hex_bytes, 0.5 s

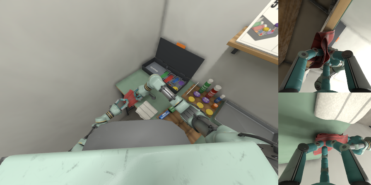R -17 665 404, -50 87 4, -75 -41 -51, 8, tips 0 -12 146, 10 6 147, -10 6 147. L -94 682 374, 71 0 70, -61 -49 62, 2, tips 0 9 142, 8 -6 142, -8 2 139. Base. Head -3 56. Camera 1492, 0 83 56, 100 0 0

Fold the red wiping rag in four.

7EC8087D5800800800D1C8007617FB88584D8017788497FF800800800800800800E368007DC7EE7E48147F382381C7E7800800800800800
